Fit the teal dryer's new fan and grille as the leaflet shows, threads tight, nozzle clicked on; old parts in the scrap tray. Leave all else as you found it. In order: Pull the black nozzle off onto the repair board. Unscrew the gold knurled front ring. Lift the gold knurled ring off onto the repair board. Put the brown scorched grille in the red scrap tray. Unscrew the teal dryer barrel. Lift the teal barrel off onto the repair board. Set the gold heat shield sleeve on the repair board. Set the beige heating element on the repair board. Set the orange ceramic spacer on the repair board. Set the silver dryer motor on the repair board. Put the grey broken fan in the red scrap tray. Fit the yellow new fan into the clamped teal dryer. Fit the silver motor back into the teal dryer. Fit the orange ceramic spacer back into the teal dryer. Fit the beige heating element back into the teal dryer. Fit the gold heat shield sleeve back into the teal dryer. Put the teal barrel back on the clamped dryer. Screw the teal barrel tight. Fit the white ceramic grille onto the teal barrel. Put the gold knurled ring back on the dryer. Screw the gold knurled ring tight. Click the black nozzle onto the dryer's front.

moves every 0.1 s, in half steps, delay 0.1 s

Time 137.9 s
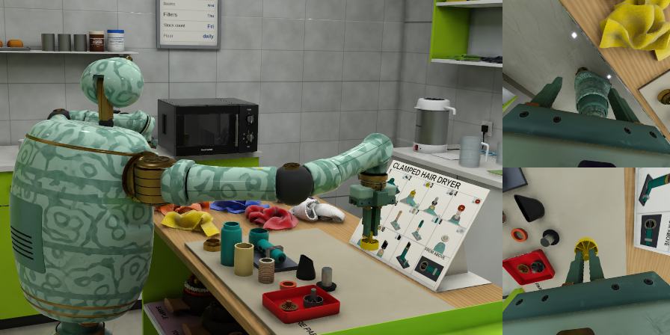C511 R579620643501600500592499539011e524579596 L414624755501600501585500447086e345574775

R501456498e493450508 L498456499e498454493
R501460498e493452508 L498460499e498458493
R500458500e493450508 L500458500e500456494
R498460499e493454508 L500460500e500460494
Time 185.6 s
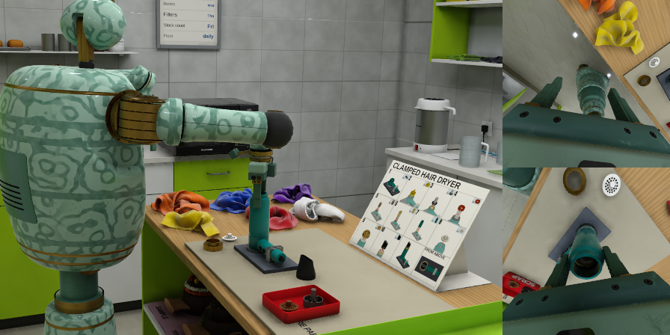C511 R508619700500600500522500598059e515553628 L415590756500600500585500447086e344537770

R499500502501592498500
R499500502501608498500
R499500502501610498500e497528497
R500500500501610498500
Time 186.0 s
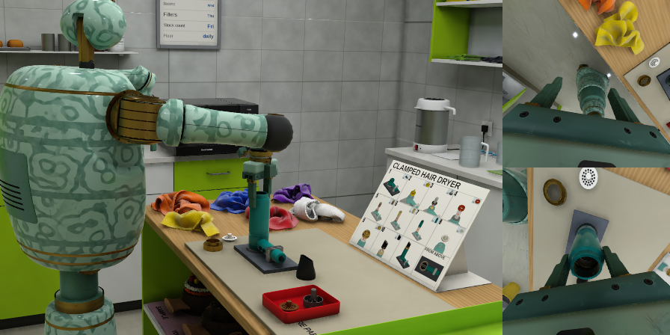C511 R508619700500600500568500573059e514555628 L415590756500600500585500447086e344537770

R500500500501610498500
R499500502501610496500
R499500502501608496500
R497500501501608496500
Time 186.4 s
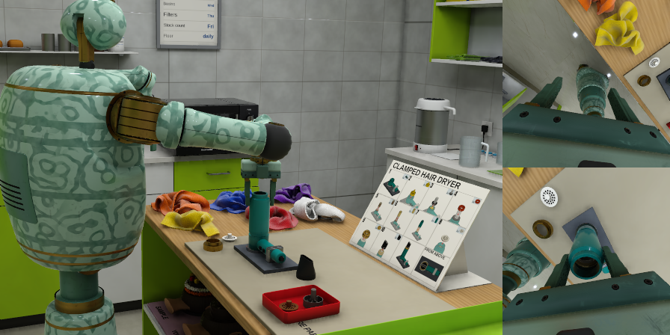C511 R508619700499600500600501500059e514561627 L415590756500600500585500447086e344537770

R497500501499610496500
R497500501499610496500
R497500501499610496500
R497500501498610495500e497504503
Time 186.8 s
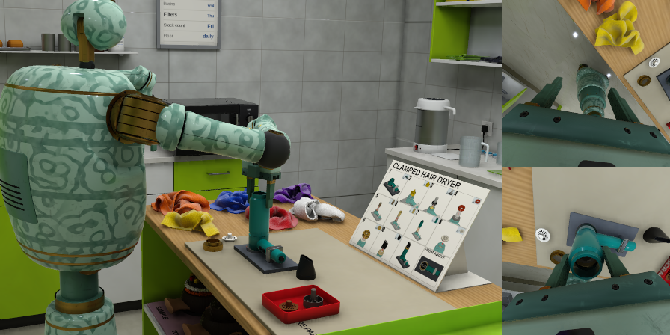C511 R508619700498600500568501427059e513565627 L415590756500600500585500447086e344537770

R497500501497608497500
R497500501497610497500e498498506
R497500501497608497500e500494506
R497500501496608499500e500496506
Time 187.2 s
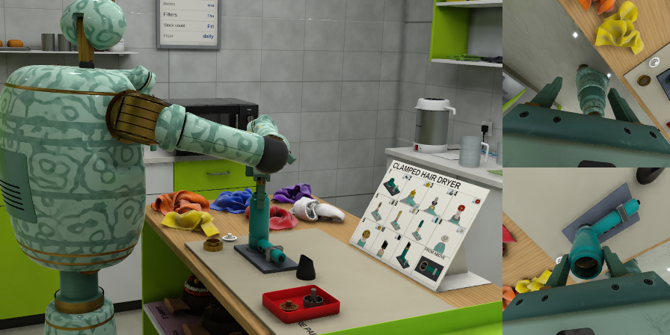C511 R509619700499600501493501400059e512567626 L415590756500600500585500447086e344537770

R497500503496608499500e498500506
R497500503498608499500e498498506
R497500503498608499500e499498504
R497500503500610500500e501498504
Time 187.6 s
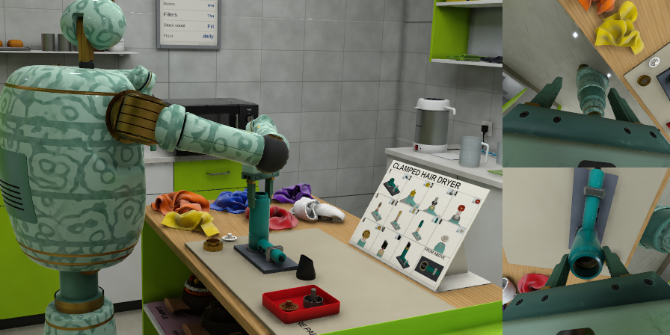C511 R508619700500600501423500436059e512567627 L415590756500600500585500447086e344537770

R497500503500602500500
R497500503500562500500
R499500504500522500500
hold
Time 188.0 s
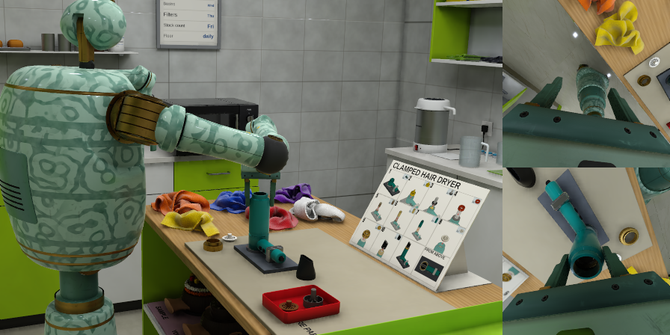C511 R508619700500600500400500499059e512568627 L415590756500600500585500447086e344537770

hold
R499500502500500500500
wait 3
R499500504500494500513
R499500504500484500500
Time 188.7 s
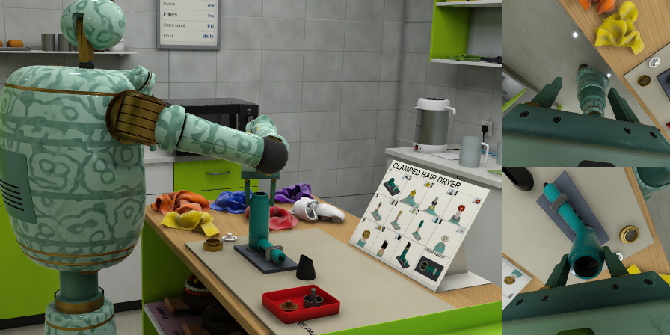C511 R508619700500600500400500501059e512568627 L415590756500600500585500447086e344537770

R499500504499448502500
R498500499499410502500
R499498497500392500500
R501498498500390500500
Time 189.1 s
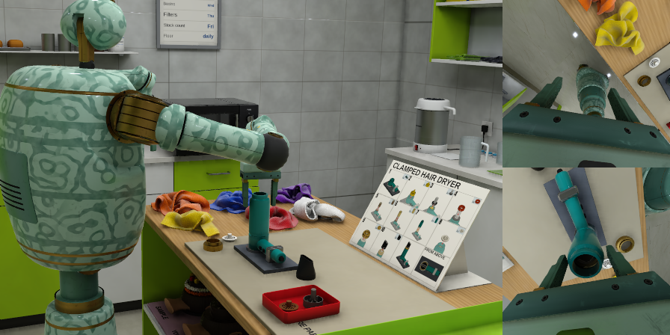C511 R508620700499600500407499464072e513566627 L415590756500600500585500447086e344537770

R500498500499390502500
R500500500499390502500
R500500500500390500500
R501498498500390500500
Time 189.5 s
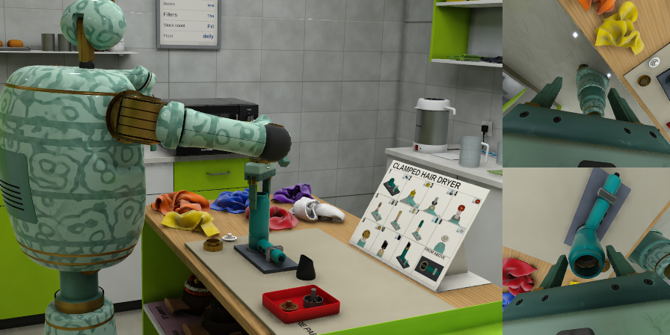C511 R508620700499600500463499407072e514560628 L415590756500600500585500447086e344537770

R499498497499390502500
R498498499499390502500
R500498500499390502500
R500498500499388502500
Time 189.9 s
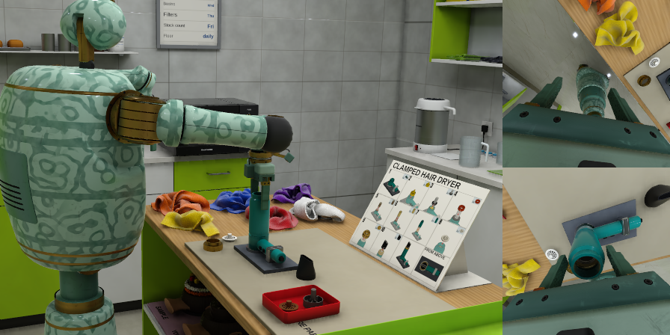C511 R508620700500600499543499410072e514555628 L415590756500600500585500447086e344537770

R500500500499388502500
R498500499502390501500
R501498498502390501500
R501498498499390502500
